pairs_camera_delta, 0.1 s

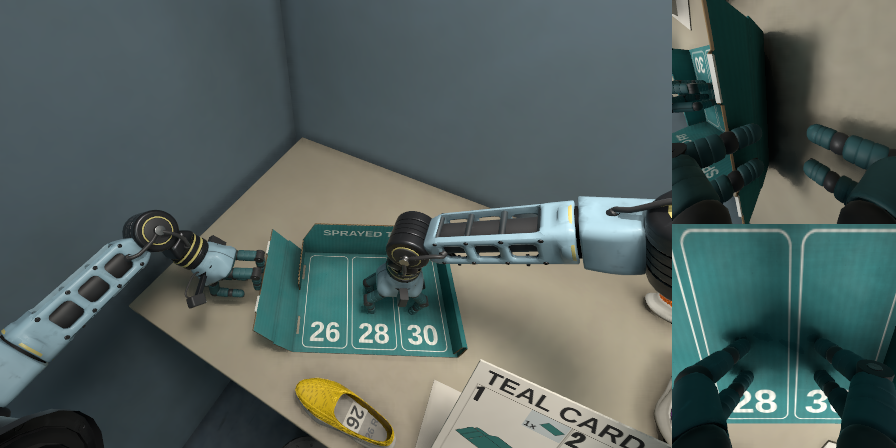R 116 159 672, 0 61 79, 100 2 -1, 63, tips 19 -41 131, 19 38 131, -19 40 131, -19 -41 131. L -160 122 655, 62 50 61, -78 36 50, 36, tips 19 26 111, 19 -26 111, -19 -26 111, -19 26 111. Base. Head 9 52. Camera 645, 0 -62 -79

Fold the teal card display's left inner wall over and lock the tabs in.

R: position x=+2 y=+8 z=+9 rotation rx=-0.2 ry=+0.0 rz=+0.0 grip=+9 thumb thumb_x=+0 thumb_y=-4 thumb_z=+1 index index_x=+0 index_y=+6 index_z=+0 middle middle_x=+0 middle_y=+4 middle_z=+0 ring ring_x=+0 ring_y=-3 ring_z=+0 | L: position x=+33 y=-6 z=-8 rotation rx=-0.1 ry=+1.3 rz=-1.1 grip=+1 index index_x=+0 index_y=+0 index_z=+0 middle middle_x=+0 middle_y=+0 middle_z=+0 ring ring_x=+0 ring_y=+1 ring_z=+0 | base forward=+0 left=+0 turn_left=+0.0
